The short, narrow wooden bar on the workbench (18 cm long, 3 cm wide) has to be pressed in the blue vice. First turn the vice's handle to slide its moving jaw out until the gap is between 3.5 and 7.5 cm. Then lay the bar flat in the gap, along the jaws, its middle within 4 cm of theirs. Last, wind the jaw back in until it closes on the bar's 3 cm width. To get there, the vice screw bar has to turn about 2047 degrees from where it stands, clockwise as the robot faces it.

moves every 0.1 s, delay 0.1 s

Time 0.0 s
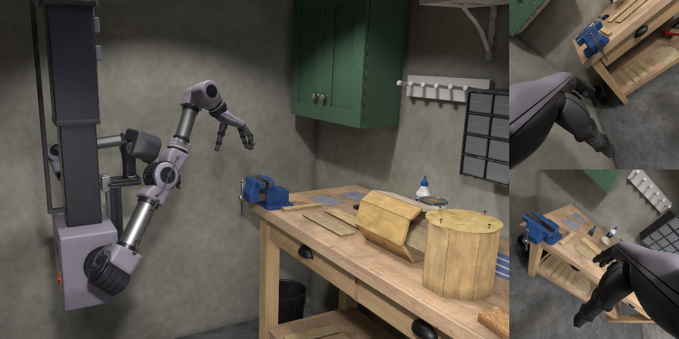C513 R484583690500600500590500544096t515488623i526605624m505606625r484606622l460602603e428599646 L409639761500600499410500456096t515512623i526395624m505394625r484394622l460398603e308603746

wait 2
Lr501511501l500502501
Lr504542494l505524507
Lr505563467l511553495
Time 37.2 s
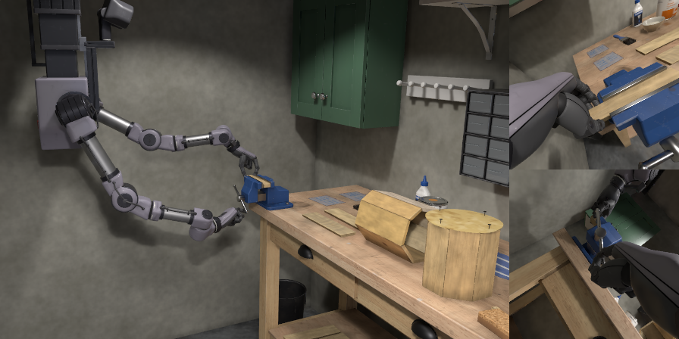C513 R493676750577552537523423560000t533578594i526608622m505541564r489538559l473536554e387629686 L499636801510597478409500458025t515475625i522434625m505434625r488457556l472460551e393593783

R469500487i500502500 Lt500500499i500499500
R467489475i500500501 Li500498500m500498499
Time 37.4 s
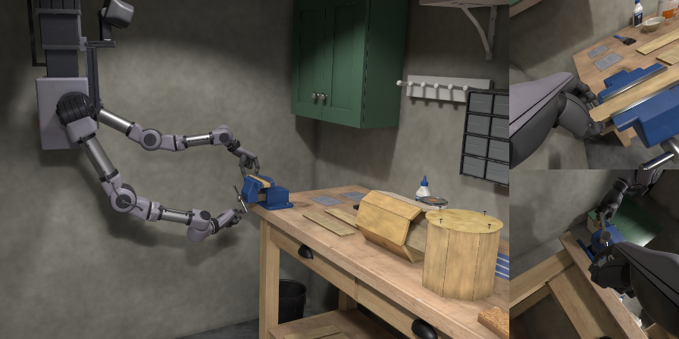C513 R488678750575554538524424560000t533578594i527611621m505541564r489538559l473536554e385630687 L499636801510597478409500458028t515477625i522433625m505434625r488457556l472460551e393593783

R473482473i500499500 Lt501501500i500497500m500497500
R480477474 Lt500507500i501492500m500493500r500501503l500501502
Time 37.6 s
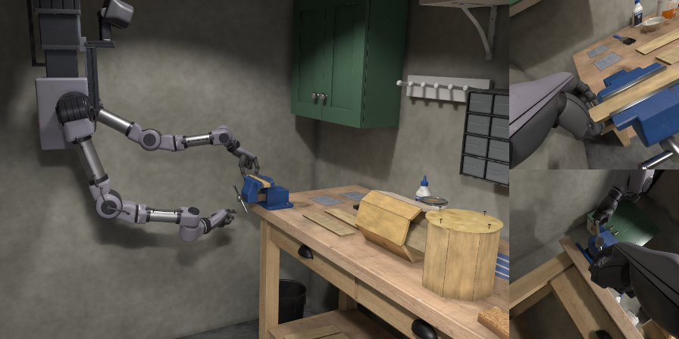C513 R481675745575554538524424560000t533578594i527611622m505541564r489538559l473536554e373635683 L499636801510597478409500458029t515476624i522432625m505432625r488457556l472460551e393593783

R483477476 L499498502t500505500i500495500m500496500r500502505l500501504
R487479479 L491492512495500498500t500505500i501494500m500495500r500502506l501502505
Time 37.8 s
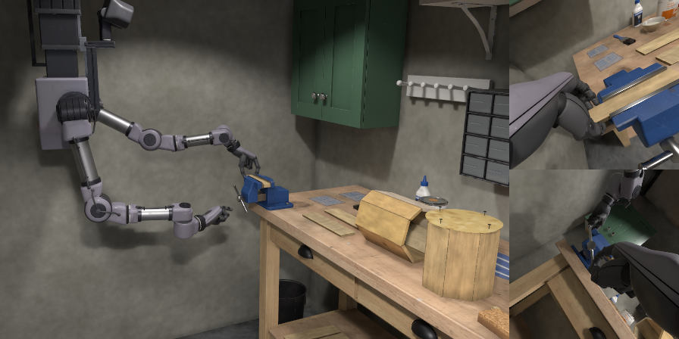C513 R477670739575554539524424560000t533578594i526610621m505541564r489538559l473536554e365637679 L499636801510597478409499458037t515480624i523427625m505428625r488458557l472460552e393593783

R490481482 L483485523491500495500t500505500i501493500m500493500r500501506l500502505
R494489491 L475483526489500495500t500507500i501490500m500490500r500501505l500501504
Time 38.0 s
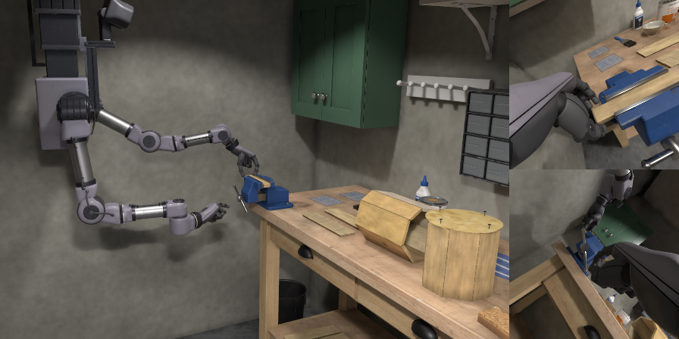C513 R474666735575554538524424560000t533578594i527611621m505541564r489538559l473536554e360637676 L497634804512596473409500458042t515482624i523425625m505426625r489459561l473462555e392595784

R498496497 L472481522489500495500t500508500i501491500m500491500l500500503
L472481517491501496500i500495500r500500502l500500502
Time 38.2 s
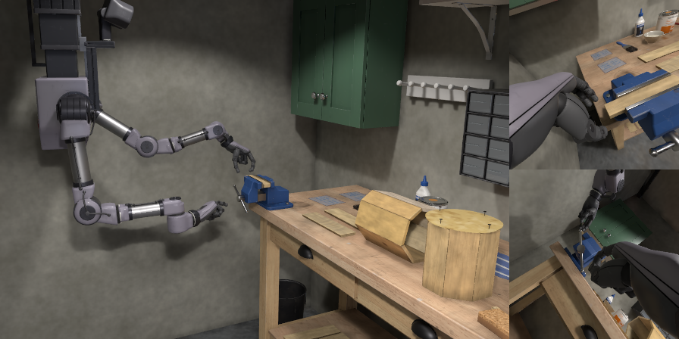C513 R473664733575554539524424560000t533578594i527611621m505541564r489538559l473536554e357637674 L491630809516593466409500458053t515487624i524418625m505419625r489460565l473462558e388601787

L472482514492501497500i500499500r500500501
L474485511493500498500
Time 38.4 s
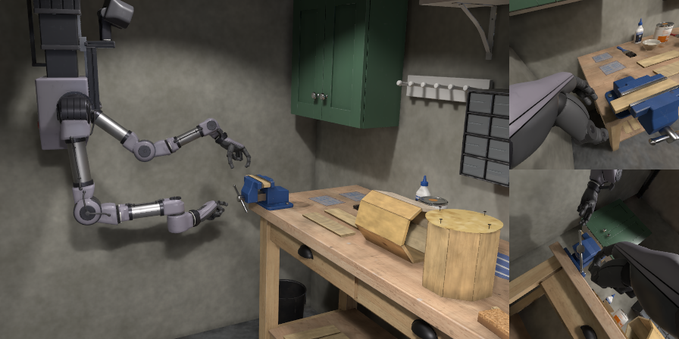C513 R473664733575554539524424560000t533578594i527611621m505541564r489538559l473536554e357637674 L486625812518590461409500458060t515490624i524415625m505416625r489460565l473462559e384606790

L478487508494500498500
L487492504
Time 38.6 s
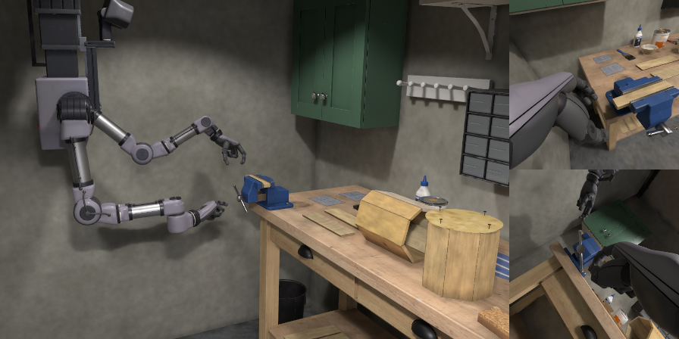C513 R473664733575554539524424560000t533578594i527611621m505541564r489538559l473536554e357637674 L480622814520588457409500458060t515491624i524415625m505416625r489460566l473462559e380610793

hold
hold
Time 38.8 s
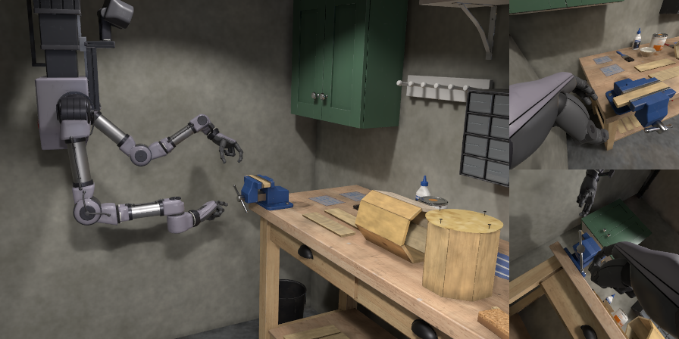C513 R473664733575554538524424560000t533578594i527611621m505541564r489538559l473536554e357637674 L478621814521587455409500458060t515491624i524415625m505416625r489460566l473462559e378612794

hold
hold
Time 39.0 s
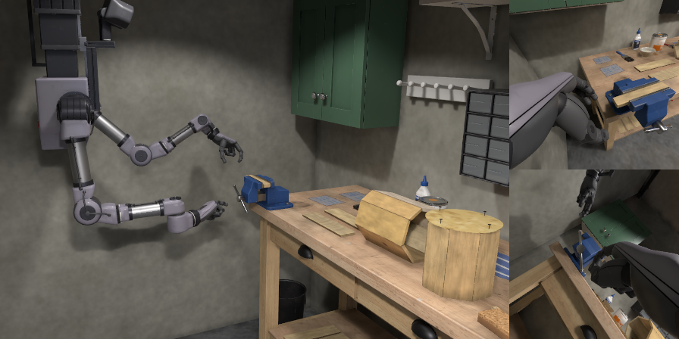C513 R473664733575554538524424560000t533578594i527611621m505541564r489538559l473536554e357637674 L478621814521587455409500458060t515491624i524415625m505416625r489460566l473462559e378612795

hold
hold
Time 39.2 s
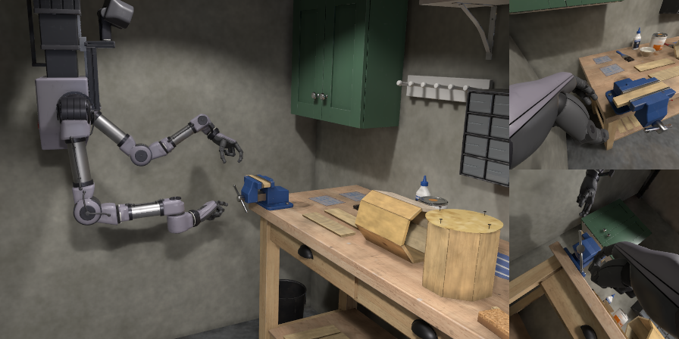C513 R473664733575554538524424560000t533578594i527611621m505541564r489538559l473536554e357637674 L478621814521587455409500458060t515491624i524415625m505416625r489460566l473462559e378612795

hold
hold
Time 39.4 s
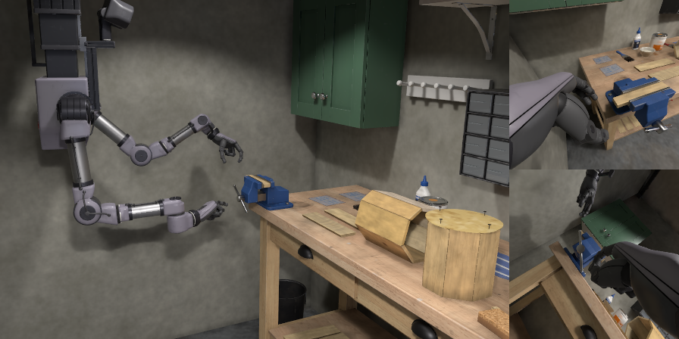C513 R473664733575554538524424560000t533578594i527611621m505541564r489538559l473536554e357637674 L478621814521587455409500458060t515491624i524415625m505416625r489460566l473462559e378611795

hold
hold
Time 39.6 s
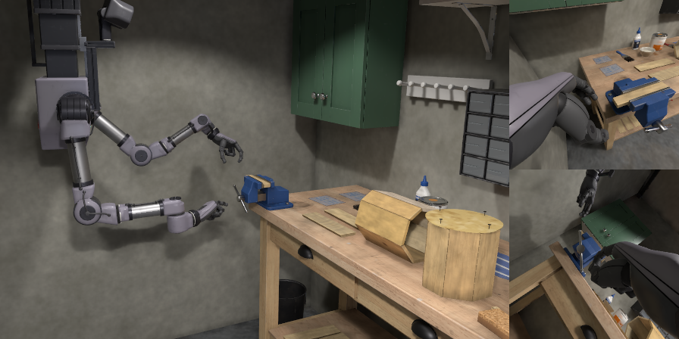C513 R473664733575554538524424560000t533578594i527611621m505541564r489538559l473536554e357637674 L478621814521587455409500458060t515491624i524415625m505416625r489460566l473462559e378611795

done
